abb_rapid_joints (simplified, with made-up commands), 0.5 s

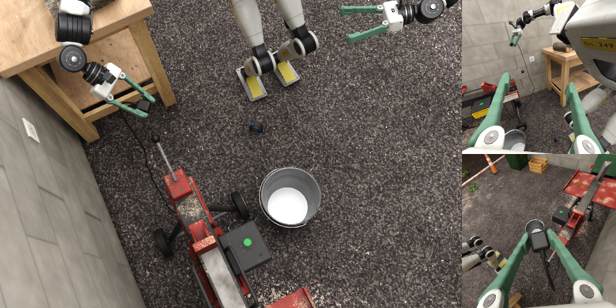R joints 74 130 -52 99 -19 62 -104, 430 -653 1067, 57 49 -66, 66 -75 0, 35. L joints 93 40 -38 117 -56 40 -128, 450 37 1047, -36 -92 -13, -88 39 -28, 124. Torso joints 267. Camera 1089 -606 2295, -31 9 -95, 44 90 -6
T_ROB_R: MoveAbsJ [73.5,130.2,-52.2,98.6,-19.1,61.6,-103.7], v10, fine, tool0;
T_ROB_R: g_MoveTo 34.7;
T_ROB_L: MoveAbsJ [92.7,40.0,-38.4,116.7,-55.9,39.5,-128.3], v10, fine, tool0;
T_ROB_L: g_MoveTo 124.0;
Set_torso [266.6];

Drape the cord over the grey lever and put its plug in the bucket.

T_ROB_R: MoveAbsJ [78.3,129.0,-41.7,91.0,-23.8,57.6,-89.6], v300, fine, tool0;
T_ROB_R: g_MoveTo 22.4;
